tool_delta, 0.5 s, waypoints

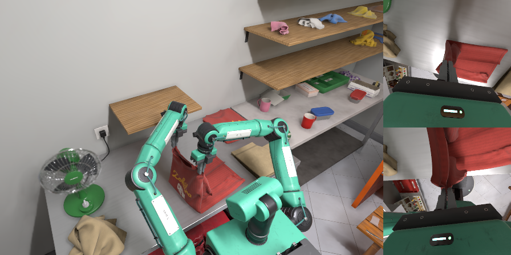R 47 830 751, -11 99 -10, 80 15 59, 4. L -85 830 929, -10 99 -7, 80 13 59, 2. Base. Camera 1974, 0 61 79, 100 -1 0

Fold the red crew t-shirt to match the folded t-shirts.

R498455507500500499497 L499454505500500499499 B508463496
